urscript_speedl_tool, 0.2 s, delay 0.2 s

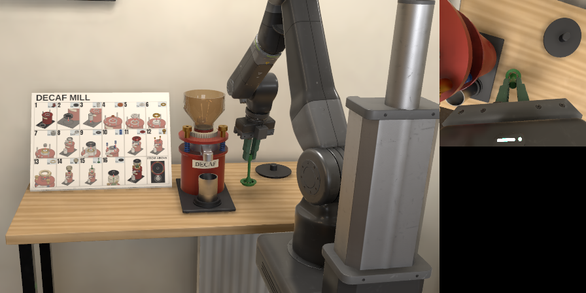R 106 531 1522, -10 98 18, 87 0 50, 15. Base. Camera 652, 1 32 95, 100 -3 0

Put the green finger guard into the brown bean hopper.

speedl(in_tool([0.065, -0.023, -0.222, 0.00, 0.00, 0.00]), a=5)
rq_move(232)
set_base([0.000, 0.000, 0.00])
